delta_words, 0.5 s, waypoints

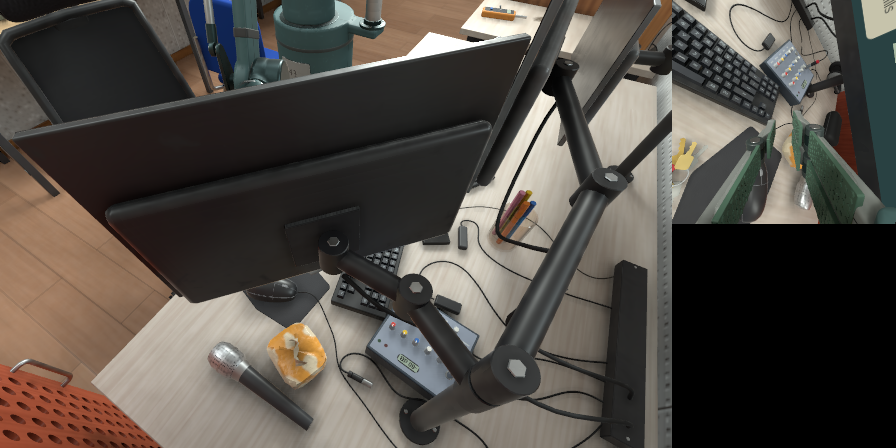R -29 551 336, 44 64 -63, -3 -69 -72, 28. Camera 1424, 0 80 60, 100 0 0

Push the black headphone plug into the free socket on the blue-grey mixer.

R right 46 down 58 near 140 tipnear 3 cw 16 tipright 30
